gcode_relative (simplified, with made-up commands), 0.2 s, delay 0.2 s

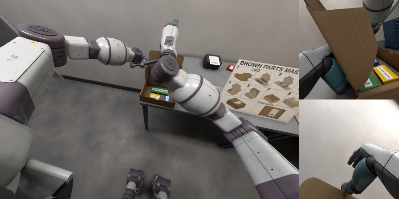R 755 43 1110, 86 -3 -50, 50 -2 86, 68, tips 21 14 153, 30 102 154, 6 102 154. L 713 59 828, -29 -42 -86, -6 90 -43, 68, tips 21 -13 153, 29 -102 155, 5 -102 154. Base. Camera 204 16 1380, 53 13 -84, 23 -97 0

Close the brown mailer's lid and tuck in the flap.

T1 G91 G1 X-14.7 Y1.3 Z-1.5 A0.0 B-1.5 C0.1 S69.9
T1 M100 (thumb) -0.4 -1.6 -0.2
T2 G91 G1 X0.2 Y0.0 Z-0.5 A0.0 B0.0 C0.0 S68.3
T2 M100 (thumb) 1.7 0.5 0.9
